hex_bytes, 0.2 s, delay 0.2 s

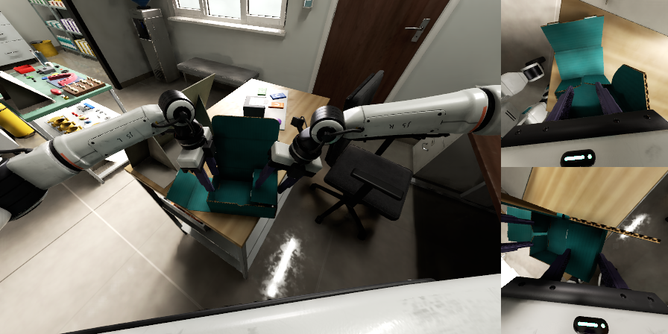R 60 443 296, -36 93 5, 93 36 -1, 68. L -126 445 323, 11 99 0, 11 -1 99, 55. Base. Head -7 50. Camera 1333, 0 76 65, 100 0 0

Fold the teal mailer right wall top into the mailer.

81C84483D4DD8A756F788800800800800800800908800800800800800
